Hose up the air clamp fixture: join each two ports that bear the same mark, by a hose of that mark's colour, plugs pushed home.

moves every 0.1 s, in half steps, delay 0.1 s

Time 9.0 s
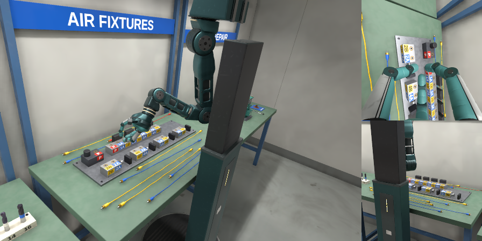C524 R451632476436576506470467590018t500483652i515509652m485509652e541604508

R500500500
hold
hold
R500498498500490500500 B500500500
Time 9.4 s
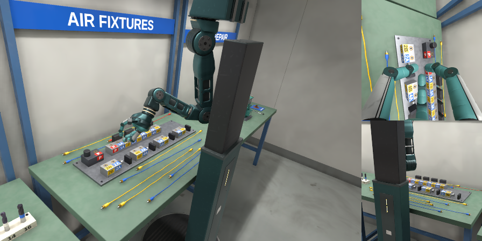C524 R450632477436576506470467590018t500483652i515509652m485509652e541604508

R501502496500478500500
R503522492500462500500
R504546489500448502500
R508566487499436504500
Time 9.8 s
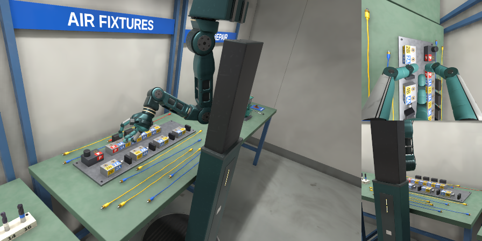C524 R451633475436576497457467584018t500483652i515509652m485509652e541605506

R514578488495432507500
R521582491491434509500
R525584492488438514500
R531582493486448516500
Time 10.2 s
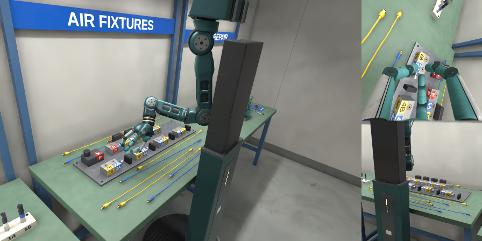C524 R454649472441573465425467558018t500483652i515509652m485509652e541605502

R533578493488458518500
R527572492492474515500
R515566490496486511500
R505550491499494504500
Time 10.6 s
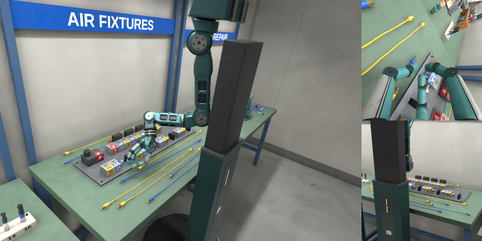C524 R460665470447562442415462537018t500483652i515509652m485509652e539605500

R497532494
R495518497
hold
R500502500
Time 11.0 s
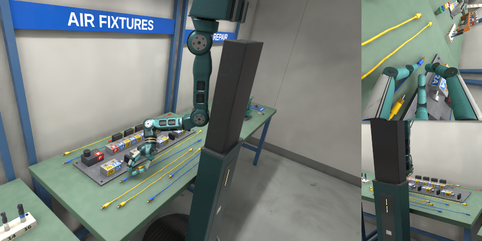C524 R460673469447560440415460535018t500483652i515509652m485509652e536606500

hold
hold
R490512489
R483522478
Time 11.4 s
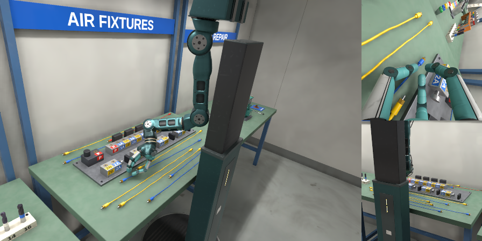C524 R460673469447560440415460535018t500483652i515509652m485509652e536606500

R478526475
R483522480
R488516488
R495508495
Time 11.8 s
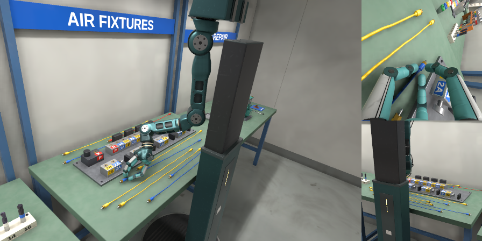C524 R456678464447560440415460535018t500483652i515509652m485509652e531606502

hold
Rt500498501
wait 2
R498504500500500500500t500497501
R498504498t500500501i498499500m501499501
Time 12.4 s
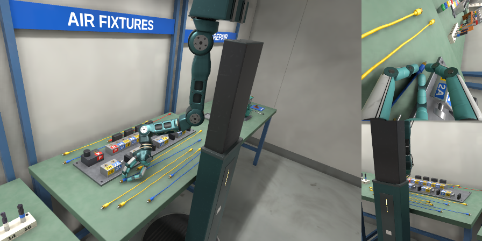C524 R456678463447560440415460535017t500484652i515509652m485509652e530606502

R498506498t500503501i496498500m503498501
R498506500
Rt500503501i495497500m504498500
R500506502t500501500i497498499m502499499
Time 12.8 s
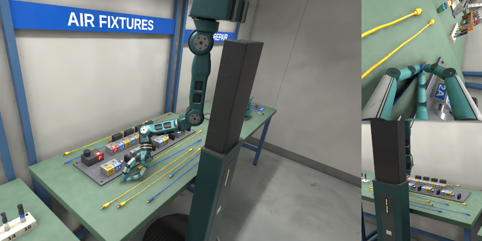C524 R456679463447560440415460535009t500488652i512507653m489507652e529606502

Rt500504498i493496496m507496496
hold
R500502500t500504498i494497497m507496497
R500498500t500505498i496497498m508496496
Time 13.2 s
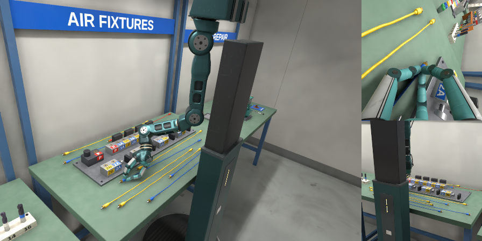C524 R456679463447560440415460535003t500490651i506504650m490506651e529606502

R500484502t500504499i497498499m506496497
R500470500
R500464500t500505498m507496497
R502464500t500506497i496498498m508495496
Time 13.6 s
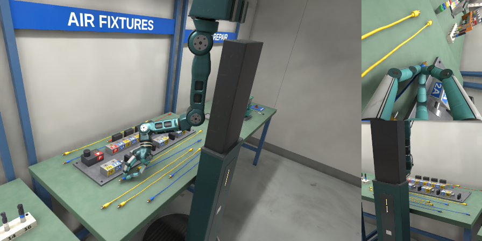C524 R455675464447560440415460535002t500489652i506503650m491505652e531606502

R500470500t500507497i495497497m509495495
R500478500t500506497i496498498m508495496
Rt500507497i495497497m509495495
hold
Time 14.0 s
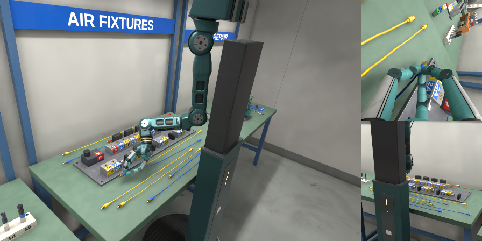C524 R456670464447560440415460534001t500490652i505503650m491505652e533606502

hold
R501482504497508494500
R503464510496518486500
R503456518492532475500
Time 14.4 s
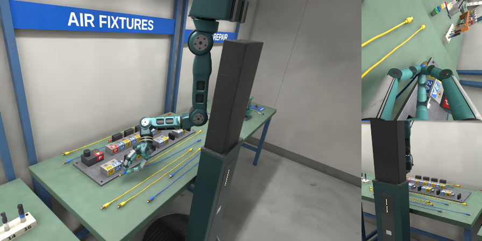C524 R456667464447561441415463538001t500490652i505503650m491505652e534606502

R502458526489544465500t500506497i496498498
R499460535487554455500m508495496
R498464541487558451500
R499466547485560450500
